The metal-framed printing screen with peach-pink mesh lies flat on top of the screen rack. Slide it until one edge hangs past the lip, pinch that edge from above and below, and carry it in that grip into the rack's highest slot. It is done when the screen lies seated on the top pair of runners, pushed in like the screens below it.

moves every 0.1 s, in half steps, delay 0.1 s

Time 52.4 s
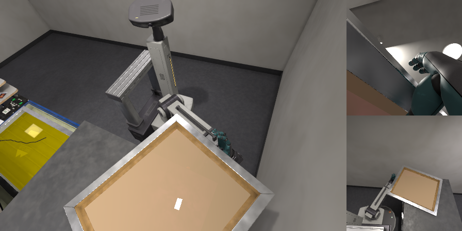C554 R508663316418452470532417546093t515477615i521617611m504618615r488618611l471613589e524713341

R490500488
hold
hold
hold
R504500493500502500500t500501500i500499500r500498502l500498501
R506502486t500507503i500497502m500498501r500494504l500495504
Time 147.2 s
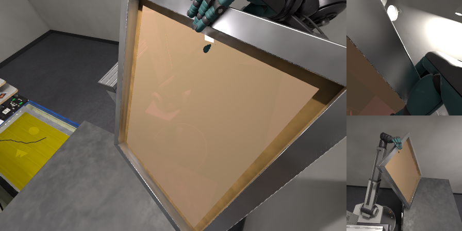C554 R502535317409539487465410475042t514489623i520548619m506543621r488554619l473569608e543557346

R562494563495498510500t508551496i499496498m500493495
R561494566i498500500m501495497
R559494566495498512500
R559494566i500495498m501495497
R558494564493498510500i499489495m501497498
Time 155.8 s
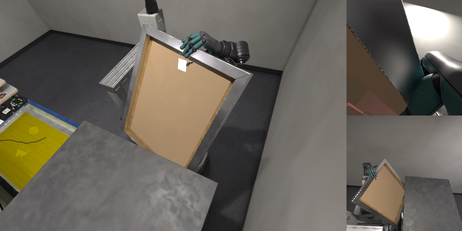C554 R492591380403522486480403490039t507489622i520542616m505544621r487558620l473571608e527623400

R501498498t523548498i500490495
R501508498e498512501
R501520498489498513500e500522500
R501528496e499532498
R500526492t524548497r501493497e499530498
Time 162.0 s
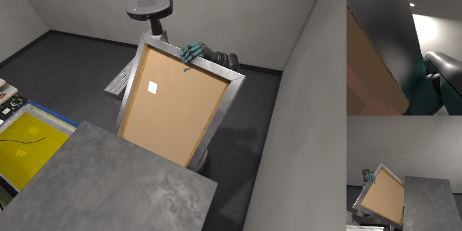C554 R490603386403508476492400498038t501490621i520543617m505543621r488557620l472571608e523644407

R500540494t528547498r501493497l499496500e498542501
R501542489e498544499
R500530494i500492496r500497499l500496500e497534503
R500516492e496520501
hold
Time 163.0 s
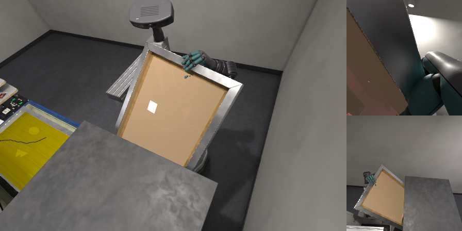C554 R490613386403506476494400499037t505491622i520542616m505543621r487555619l471568608e523654407

R502522491t526547497i500494497m500495497l501492499e502514499
R502538491l501490499e502530499
R499546488t510545498i500492496m500494496r501497499l502491499e500540500
R497542484l503494499e499538498
R496528485e498526499
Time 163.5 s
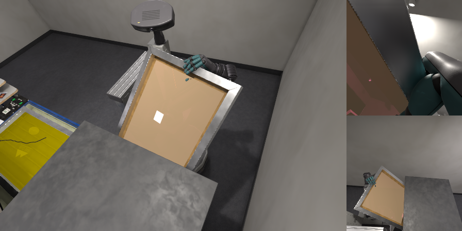C554 R491620387403507476493400498035t504492622i520543617m505541620r488553618l469566608e523661407

hold
R497502490t517542499i500495497m500498499r500499500l504496500
hold
Rt518542499i500496498l502495500
Rt519541499i500498499m500496498r500498499l502490499
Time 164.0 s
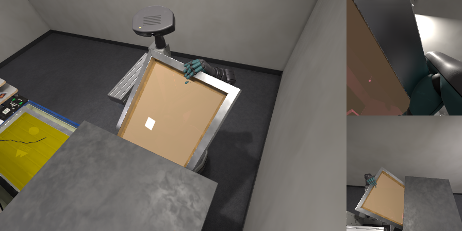C554 R490623386403506476494400500031t500494622i520539615m505541619r488552618l470568608e522665406

R500502492
R500514492t520542498i500495497m500497498e504502501
R502530491r500499500l502494499e504518501
R500540492t521542499e502530501
R497538490t520540498i500497498m500496497l503495500e502530499
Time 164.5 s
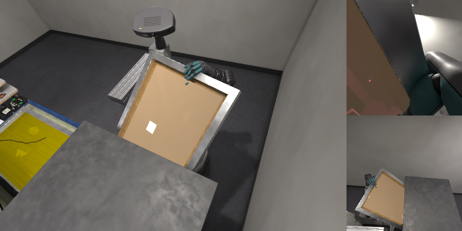C554 R491626386403506476494400500030t502495622i520540615m505541619r488552618l469567608e523668407

R495524491r500497499l502496500e501516502
Rm500495497l502495500
Rt518538498r500496498l502491499
hold
Ri500497499l503492499
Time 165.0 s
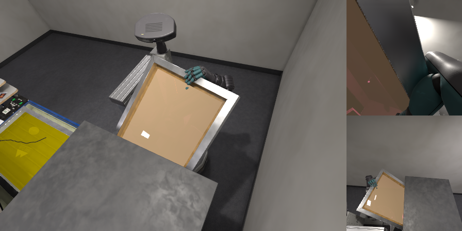C554 R491632386403504476496400500030t504497623i520541615m505541620r488552618l468567608e522675406

Rl503495499
R503498497491498505500
R509500504487500506500t517539498i500495497l502497500
R513500509483502507500i500494497l501498500
R514500513479500508500l500497500
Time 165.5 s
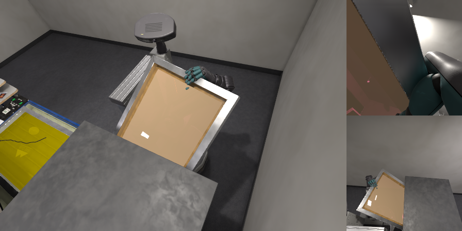C554 R491632386403503477496400502031t504496623i520541616m505541619r487552618l470566608e522675406

R512500511482500509500i500497498l499494500
hold
Rt521540498m500496497l498492499
Ri500499500l498490499
R501498498t522540498r501495498
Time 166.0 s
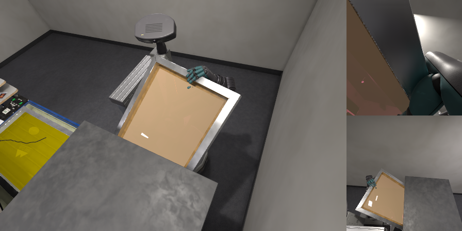C554 R493633389403500478498400509031t502495622i520540615m505541620r487553619l470569608e524677406

R501502498l497494499
R501516498i501496498e507506502
R501530498t522540498i501495497m500496498l496495500e504520501
R499542496l496496500e502534499
R496544495i501498499m500495497e502536499
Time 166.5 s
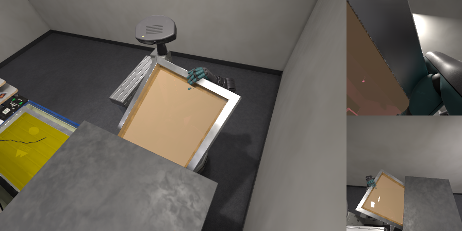C554 R494636389403501478497400508031t503496623i519541616m505541620r488553618l470568608e524680407

R496532495i500499500l497493499e502524501
R496514495r501494497e505504503
Rt518538497i499497498l498495500
Rt517538498l498497500
Rr501495498l498496500
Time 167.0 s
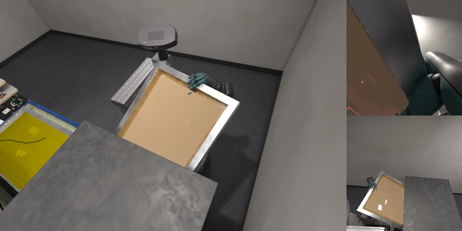C554 R493643389403499478499400509030t506497623i520542616m505542620r488552618l469567608e524688406

Ri499499500l499493499
R502498499i499500500
R510502507488498503500t516537498
R520508517483500505500i500496498l498496500
R526508524481502507500
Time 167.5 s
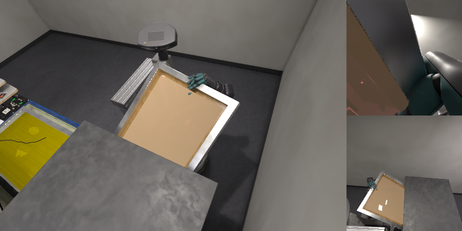C554 R493644389403498477499401511031t506496623i520543617m505542620r489552618l470567608e524689407

R526508524481500507500
R519504515483500507500i500498499l497492499
Rl497491499
Rl496491499
Rl496493499
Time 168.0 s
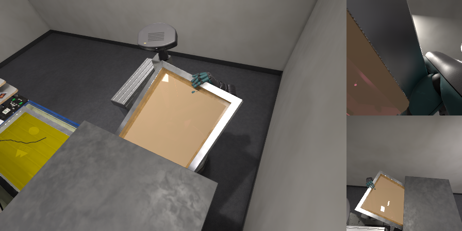C554 R498646394403494478502402518031t503495623i519541616m505542620r489553619l470569608e527693408

R499498498490500501500t519539498l496494499
R499506498
R499522498490502501500t520538498r500494497l495495500e506512498
R499536498e506526498
R499542496l495494500e504534499
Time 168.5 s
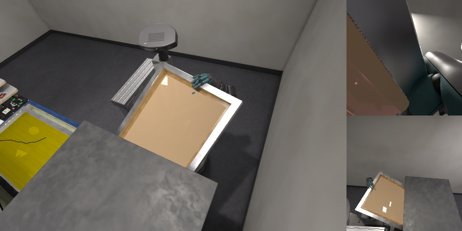C554 R498650395402495479501402518030t504497623i519542616m505542620r488554619l470570608e527694408

R497536497492500500500l496493499e506528498
R497522497m500493496l496492499e506514500
Rt517535498l497493499e508500500
Rr501492496l497495500
Rt516535498
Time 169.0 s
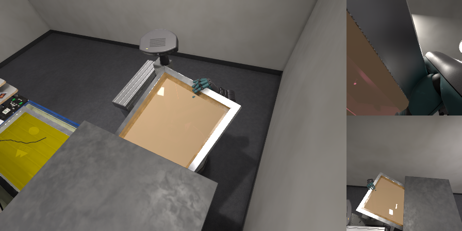C554 R498656394402494480502402518029t505498623i519542616m505543621r488554619l468569608e527703408

hold
Ri501498499r500493497l497493499
R503498503489498499500t515535498
R512496513484498503500
R521494521481500506500i500499500m501492495l498494500
R524492524479500506500t516535498r501492496
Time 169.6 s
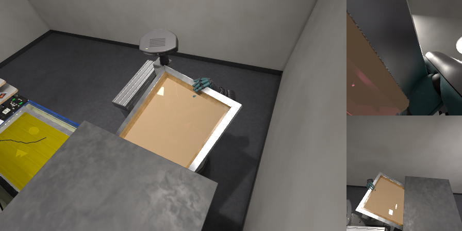C554 R500656396403491479504403522030t504497623i521541616m505543621r488554619l469570608e527703408

R523490521479500506500l497493500
Rt519536498m501493495l496492499
Rl496491499
Rt522537499r501493497
R501494498488504501500l495492500
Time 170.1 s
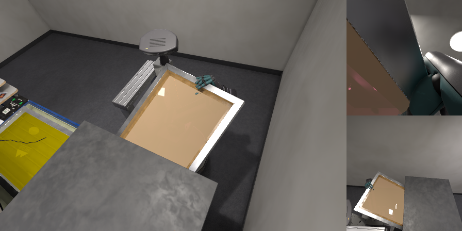C554 R503655400403488478505404527031t501496622i521542617m505542620r488554619l470572608e530704411

Rl495493500
R501496498488504501500t523537499
R499496498l495491499
R499496498t524537499
Rr500492496
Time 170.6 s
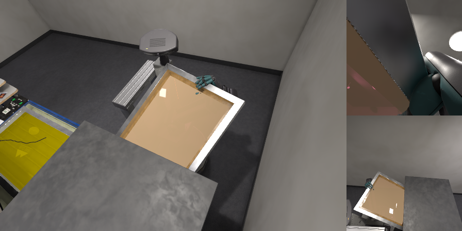C554 R503655400403489480505404528031t502496622i521542617m505543620r489555619l469572608e530703410

Rl494493500
R499504498t524537498
R499520498t525537498e498520501
R499526498l495492499e498524501
R497522497e500520500
R497516497e502516499
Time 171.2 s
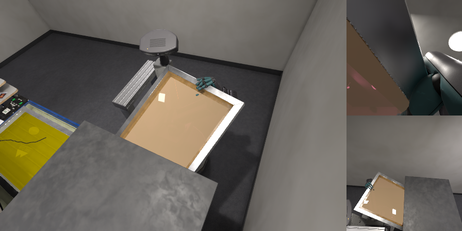C554 R504659400403489480506404528031t503497623i521542617m505543620r488555618l469572608e530707410

R497516497e502514499
R499518496t524536498m501492495l495494500e504516501
R497518497e504514501
R497520497l496493500e502516501
R497524497l496492499e503518503
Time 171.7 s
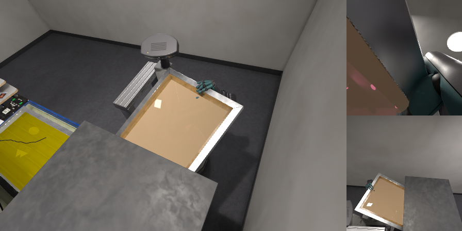C554 R504665400403487481507404528030t504498623i521543617m505543620r488555618l468572608e530713410

R497524497e505518503
R495522497e503516503
R493522498e503514503
R493518498t521535498l497494500e506510505
Re507502502
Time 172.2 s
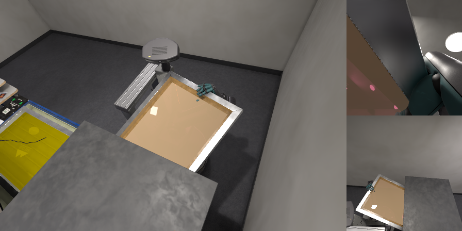C554 R504671400403486481508404528029t506499623i521543617m504543621r488555618l468570608e530720409

hold
hold
Rt519534497m501491494l498492500
hold
R499496502487498498500
R505486511482498501500
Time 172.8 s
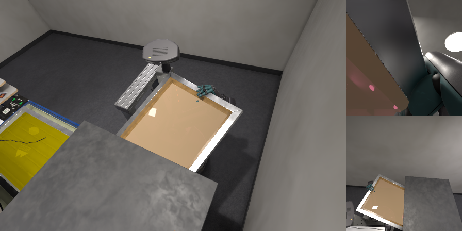C554 R504672400403486482509405529029t506499623i521543617m505544620r488555619l468571608e530721409

R513480517480496502500t518534498l499490499
R520476519478498504500
R522476512479500506500
R518482503t521536498l498491500
Rm501492495l497492500
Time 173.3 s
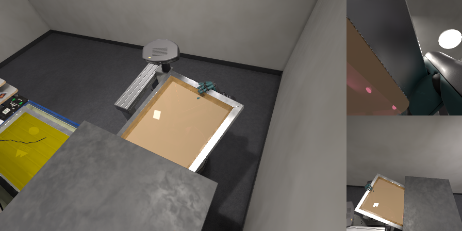C554 R506668404404481481511407536031t502496623i521543617m505543620r488555618l469571608e531719411

Rt523536499l497491499
R503492497l497489499
Rt524536499l497490499
Rl497492500
R502494499
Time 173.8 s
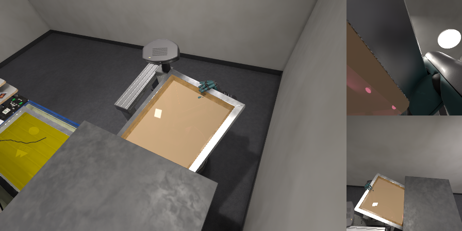C554 R507667404404482481511407536032t502496622i521543617m504543620r488555618l469572608e532718411

hold
Rt525537499l496490499
R501496498487502506500
Rt526537499
Rl496492500
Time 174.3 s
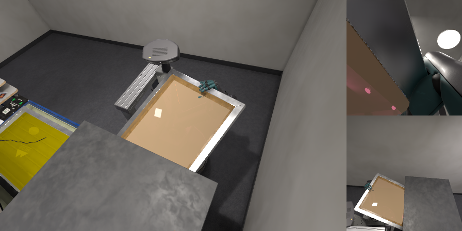C554 R508667404404481482511408537032t502496622i521543617m505542620r488555618l469572608e532718411

R499504498
R498520499t527537498i499497498
R497520497l497490499e494522500
R497510497t527537498i500499500e498512499
R497502497i501504502m501491494r501491496e499506498
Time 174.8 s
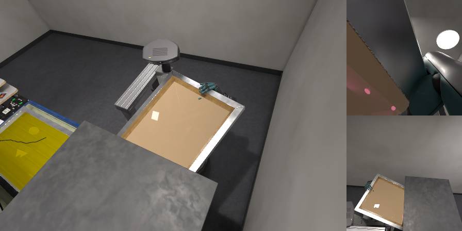C554 R508671404404480482512408537031t503496623i520541615m504543620r488555618l469572608e532722411

R499500496t527537498i500503502l496492500e504508499
R499510496i500498499e504516499
R499516498i500495498r501492496e500516500
Ri500497499l496490499e502514499
R497500497i499498499l496489499e502500499
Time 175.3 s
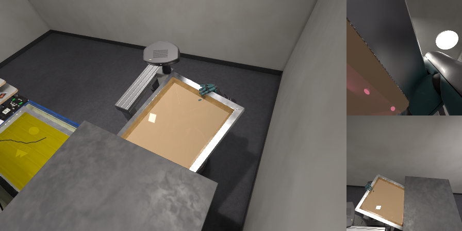C554 R508674405404479482513408537031t504497623i521542616m505543620r489555618l469572608e531725411

R497500497i499497498r500492496l496490499e502500499
R499502496i499498499l496492499e502502499
R499502496e504502499
R499502496i499500500e502502499
R499502496i500501500l497493500e502502499
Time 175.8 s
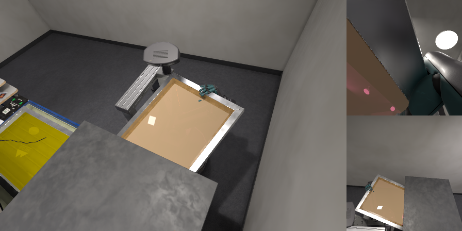C554 R508675404404479482513408537031t504497623i520543617m505543620r488555618l469571608e531726411

Re506504500
hold
Rt524538498i500492496m501494497r500495498l494493499
Rt524538497
R498496499i500496498m501492495r500494497l495492499
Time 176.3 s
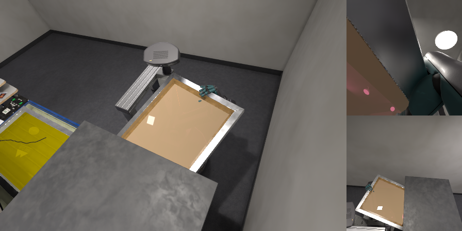C554 R508676404404479482513408537030t504497623i520541615m504544621r488556618l468572608e531727410

Ri500498499r501493497l496494500
Rm502491494
Rt524537497
Rr500494497l496492500
hold
hold
Rl496490499
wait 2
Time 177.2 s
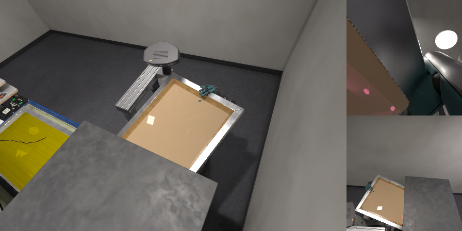C554 R508676404404479482513408537030t504497623i520541616m504543621r488556618l468572608e531727411

R499498498488500503500l497492500
R499510498
R499524498e500524500
R499532496i500498499l497490499e500530500
R499528496e502526499
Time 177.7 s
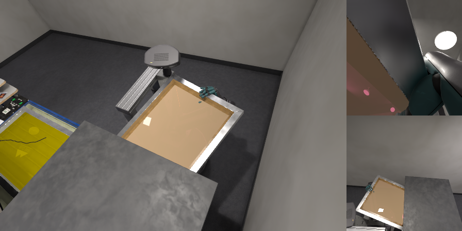C554 R508680405404478482514408537030t504498623i520541616m504544621r488556618l468572608e531731411

R497514497e502512499
Rt522536497m501490493l498492500
hold
hold
Rt521536497i499497498m501490494l498490499
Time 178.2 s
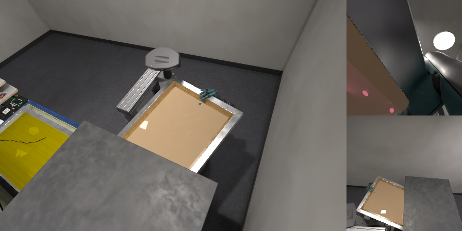C554 R508683404404477483516409537029t505498623i521541616m505544620r488556618l468572608e531735410

R498500499
R498506499
R498518499i499498499l498492500
R495528497
R495526497
R495514497490498495500t519535497i501498499m501489493l499491500e503504503
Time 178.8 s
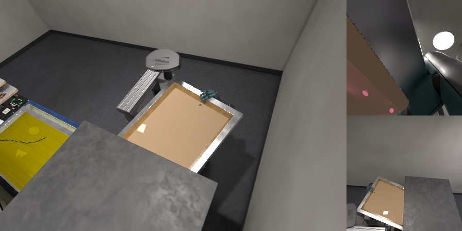C554 R508687404404476483516409538029t506499623i519542616m504544621r488556618l468572608e531739410

Re504494505
Rt518534497l500489499
Ri499497499l501487499
R493500498490498495500t517534498l500489499
R494500500l500491500
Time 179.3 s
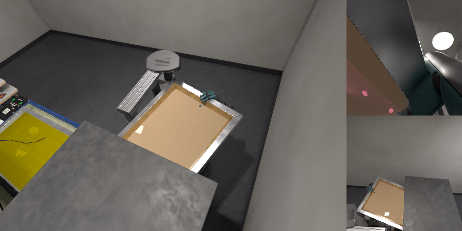C554 R509688404404476483516409537029t506499623i521542616m505544621r488557618l468572608e531741410

R498490501485498498500
R501480504482498501500
R504474505480498502500t516534498i501496498l500488499
R507472504480498504500
R509476502482500503500
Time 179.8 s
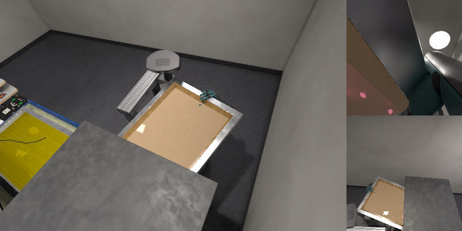C554 R508686405405473484518411542031t504498623i519543617m505543621r488556618l469573608e530740410

Rt519536498l498491500
hold
hold
R503494497t521536498l498489499
R501504498
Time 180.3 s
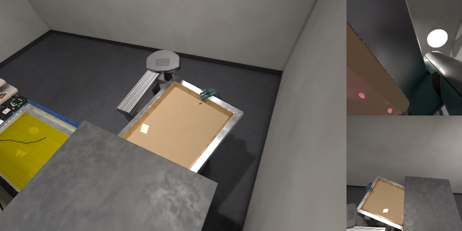C554 R509683406405473484517412544031t502497623i520543617m505543621r488556618l469574608e531737409

R501520498e495524497
R501532498t522536498l498492500e495538497
R499532498e495538497
R497518497
R497504497
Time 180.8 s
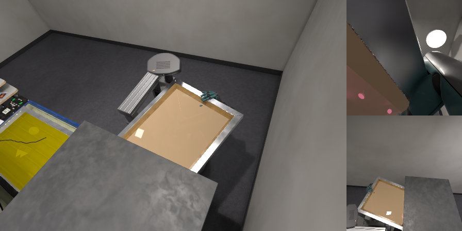C554 R510690406405472484519412544030t503498623i520543617m505544621r488557618l469573608e531744409

hold
hold
hold
R499500498t522535498m501489492l497491500
R499512498e500512500
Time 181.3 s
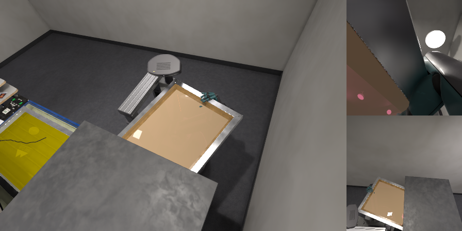C554 R510691406406471484519413545030t503498623i520543617m505544621r488557618l469573608e531746409

R499526498e500526500
R499532496e499536498
R497528497m501488492l498490500
R497516497
hold
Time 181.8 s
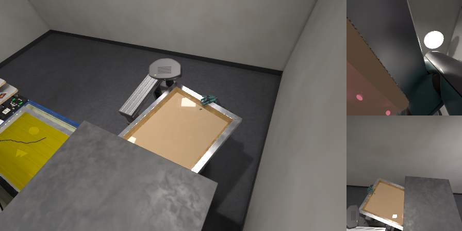C554 R510698406406470485521413545030t505499623i520543617m505544621r488557618l468573608e530753409

Rt519534497i500496498l499489499
R499496498
hold
Rt518534497l499492500
R499504498490496495500
R499518498e503514503
R499530498t517534497l499490500e505528503
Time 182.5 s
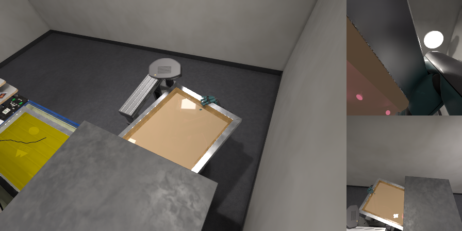C554 R509699406406470485521413545029t505500623i520543617m505544621r488557618l468573608e530754409

R499532498e504532501
R499524496t515533497l500489499
R499510496491496492500l501488499
hold
Rt513532497m501487491l501492500
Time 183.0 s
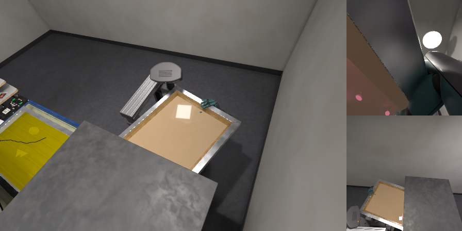C554 R510706406406469486522413545028t507501624i520543617m505545621r488557618l468572608e530762409

hold
hold
R487492485490498488500t512532498l501490500
R475488472491498484500
R464484461491500482500t511532497l502489500
R458484456491500484500t510531497l503488499
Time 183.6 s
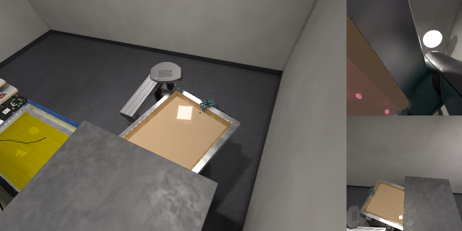C554 R507706403405471487520413545028t507502624i520543617m505545621r488558618l468573608e529761406

R453478453490500486500t509531497m501486491l503486499
R449472454
R450464456493496490500t508531497l502491500
R452458458494496493500
R456458463493496496500t507531497l503490500
